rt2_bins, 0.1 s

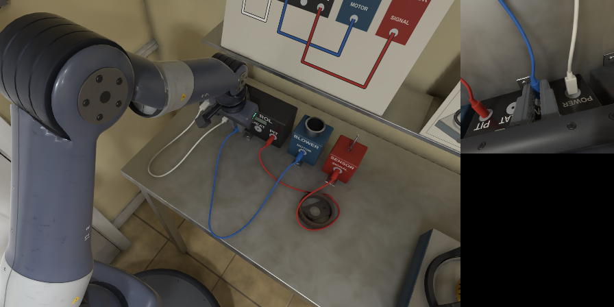R 591 -141 49, 22 -6 -97, 28 96 0, 11. Base. Camera 126 -275 671, 51 17 -84, 31 -95 -1

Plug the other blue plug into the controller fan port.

0 131 127 128 128 128 128 255 128 128 128
